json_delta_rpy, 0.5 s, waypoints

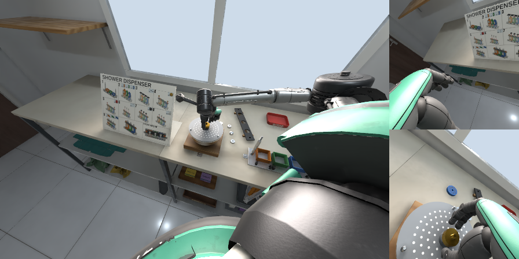R 432 -334 123, 2 1 -100, 55 -84 1, 42, tips 15 19 124, 23 75 125, 6 75 125, -10 40 66, -22 39 59. L 380 196 391, 0 0 -100, -100 0 0, 96, tips 15 12 123, 21 -106 124, 4 -106 125, -13 -107 122, -28 -104 102. Base. Head -32 45. Camera 82 -43 556, 58 -37 -72, -53 -85 2

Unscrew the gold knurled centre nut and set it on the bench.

{"right": {"position": {"x": 0.2, "y": -0.7, "z": 0.0}, "rotation": {"roll": -0.3, "pitch": 0.7, "yaw": -39.9}, "grip": 0.44, "thumb": {"thumb_x": 0.1, "thumb_y": -0.1, "thumb_z": 0.0}, "index": {"index_x": -0.1, "index_y": 0.4, "index_z": 0.0}, "middle": {"middle_x": 0.0, "middle_y": -0.2, "middle_z": -0.1}, "ring": {"ring_x": 0.0, "ring_y": -0.1, "ring_z": 0.0}, "little": {"little_x": 0.2, "little_y": 0.0, "little_z": 0.1}}, "left": {"position": {"x": 0.0, "y": 0.0, "z": 0.2}}}
